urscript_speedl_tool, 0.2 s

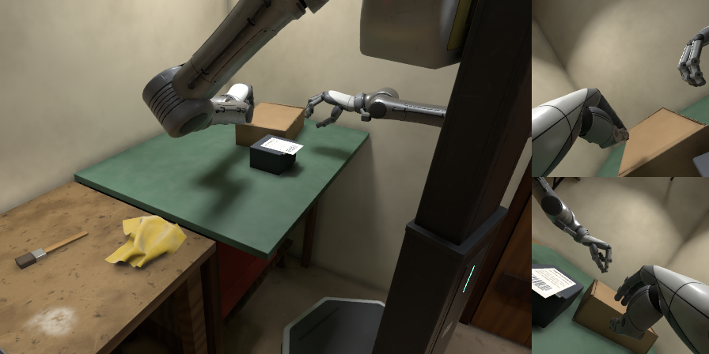R 175 425 1136, -55 78 29, -70 -62 35, 32, tips 15 27 134, 25 75 135, 7 75 135, -11 76 131. L -40 401 1164, 25 69 68, -23 73 -64, 0, tips 18 -45 135, 18 -55 136, 7 -48 71, -11 -45 63. Base. Camera 1350, 1 50 87, 100 -3 0

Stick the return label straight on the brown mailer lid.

speedl(in_tool([0.116, -0.053, -0.016, -0.34, -0.04, 0.05]), a=5) # right
rq_move(177) # right
set_thumb([0.000, 0.000, 0.000]) # right
set_index([0.000, 0.000, 0.000]) # right
set_middle([0.000, 0.000, 0.000]) # right
set_ring([0.000, 0.000, 0.000]) # right
speedl(in_tool([-0.026, -0.029, 0.004, -0.12, -0.01, 0.00]), a=5) # left
rq_move(255) # left
set_thumb([0.000, 0.000, 0.000]) # left
set_index([0.000, 0.000, 0.000]) # left
set_middle([0.000, 0.000, 0.000]) # left
set_ring([0.000, 0.000, 0.000]) # left
set_base([0.000, 0.000, 0.00])
